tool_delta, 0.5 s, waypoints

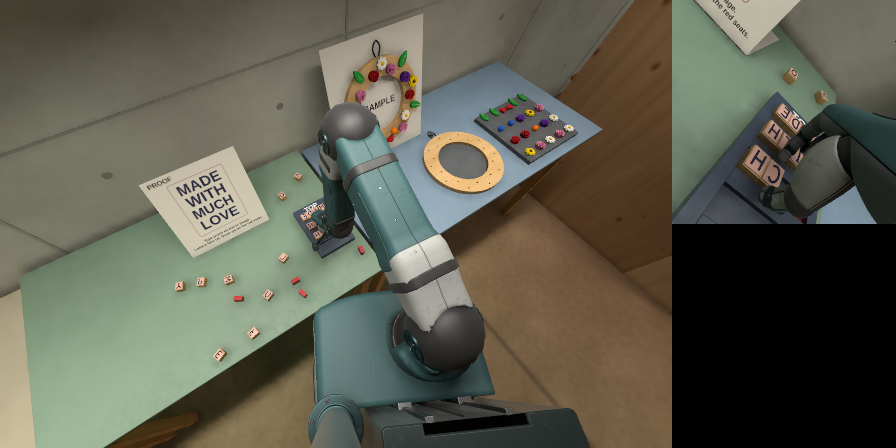R -47 900 473, 7 100 2, -52 2 85, 20, tips 15 23 124, 15 72 126, 6 44 66. Base. Camera 945, 0 87 49, 100 0 0

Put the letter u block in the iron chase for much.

R577490472506504487502t500499500i500501500m500500508 B500500500
